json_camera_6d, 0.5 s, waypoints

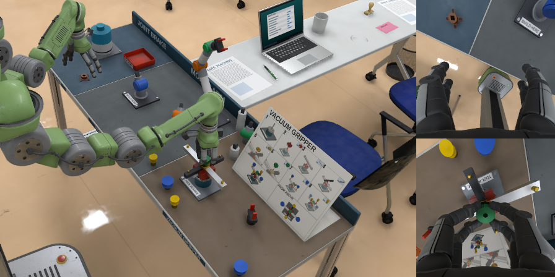R -10 71 1743, -7 72 69, -24 -69 68, 13, tips 19 -15 146, 18 14 145, -18 14 145, -18 -14 145. L -515 -294 1996, -5 71 71, 88 37 -30, 126, tips 18 74 147, 18 -74 147, -18 -74 147, -18 74 147. Base. Camera 1400, 7 -72 -70
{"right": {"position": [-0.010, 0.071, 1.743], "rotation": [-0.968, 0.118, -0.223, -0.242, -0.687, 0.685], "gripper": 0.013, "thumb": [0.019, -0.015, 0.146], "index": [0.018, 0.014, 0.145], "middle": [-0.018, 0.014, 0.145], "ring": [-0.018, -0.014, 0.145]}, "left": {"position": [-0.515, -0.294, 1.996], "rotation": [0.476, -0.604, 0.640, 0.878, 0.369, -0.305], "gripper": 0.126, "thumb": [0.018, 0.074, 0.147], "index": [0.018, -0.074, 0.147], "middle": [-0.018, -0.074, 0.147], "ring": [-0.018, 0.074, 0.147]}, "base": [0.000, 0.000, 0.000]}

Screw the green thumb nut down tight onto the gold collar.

{"right": {"position": [-0.011, 0.069, 1.742], "rotation": [-0.671, -0.547, 0.501, 0.739, -0.431, 0.518], "gripper": 0.000, "thumb": [0.019, -0.004, 0.141], "index": [0.018, -0.002, 0.138], "middle": [-0.018, -0.002, 0.138], "ring": [-0.018, 0.001, 0.139]}, "left": {"position": [-0.515, -0.294, 1.995], "rotation": [0.476, -0.604, 0.639, 0.878, 0.369, -0.305], "gripper": 0.126, "thumb": [0.018, 0.074, 0.147], "index": [0.018, -0.074, 0.147], "middle": [-0.018, -0.074, 0.147], "ring": [-0.018, 0.074, 0.147]}, "base": [0.000, 0.000, 0.000]}
